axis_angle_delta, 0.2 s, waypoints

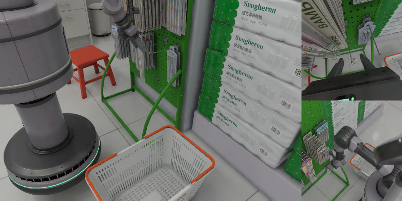R 532 46 585, 51 1 -86, 1 -100 0, 60. Camera -5 -866 1023, 44 67 -59, 83 -55 0

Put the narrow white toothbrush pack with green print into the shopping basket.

position: 0.0 0.0 0.3; rotation: -0.18 0.98 0.04 1.1
